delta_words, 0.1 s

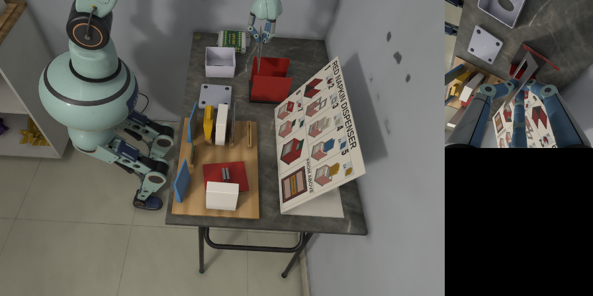R 158 651 896, 1 100 -1, 100 -1 -1, 0, tips 0 -9 147, 6 5 146, -6 5 146. Base. Camera 901, 4 82 57, 100 -4 0

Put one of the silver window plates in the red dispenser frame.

R down 4 tipleft 1 close 1t500512494i487491491m512492492 B500500500
